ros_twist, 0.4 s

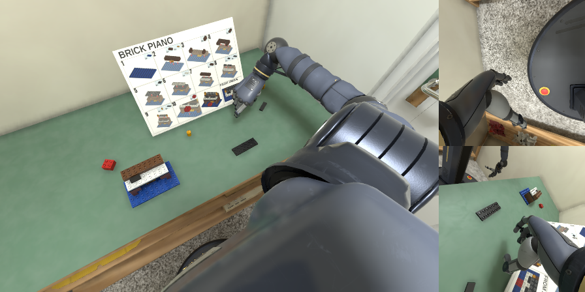R 408 -465 866, 15 1 -99, -7 100 0, 37, tips 15 11 113, 15 83 114, 6 43 74, -10 40 66, -21 39 59. L 32 271 460, -72 -21 -66, -53 -44 72, 96, tips 15 12 123, 21 -106 124, 4 -106 125, -13 -107 122, -28 -104 102. Base. Head -43 58. Camera 100 -48 1436, 39 -36 -85, -69 -73 0

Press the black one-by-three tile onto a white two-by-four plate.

right_twist: {linear: {x: -0.006, y: -0.206, z: -0.019}, angular: {x: 0.03, y: -0.12, z: 0.38}}
right_gripper: {position: 0.037}
right_thumb: {thumb_x: 0.000, thumb_y: 0.000, thumb_z: 0.000}
right_index: {index_x: 0.000, index_y: 0.000, index_z: 0.000}
right_middle: {middle_x: 0.000, middle_y: 0.000, middle_z: 0.000}
right_ring: {ring_x: 0.000, ring_y: 0.000, ring_z: 0.000}
right_little: {little_x: 0.000, little_y: 0.000, little_z: 0.000}
left_twist: {linear: {x: 0.000, y: 0.000, z: 0.000}, angular: {x: 0.00, y: 0.00, z: 0.00}}
left_gripper: {position: 0.096}
left_thumb: {thumb_x: 0.000, thumb_y: 0.000, thumb_z: 0.000}
left_index: {index_x: 0.000, index_y: 0.000, index_z: 0.000}
left_middle: {middle_x: 0.000, middle_y: 0.000, middle_z: 0.000}
left_ring: {ring_x: 0.000, ring_y: 0.000, ring_z: 0.000}
left_little: {little_x: 0.000, little_y: 0.000, little_z: 0.000}
cmd_vel: {linear: {x: 0.000, y: 0.000}, angular: {z: 0.000}}
head: {pan: 0.00, tilt: 0.00}
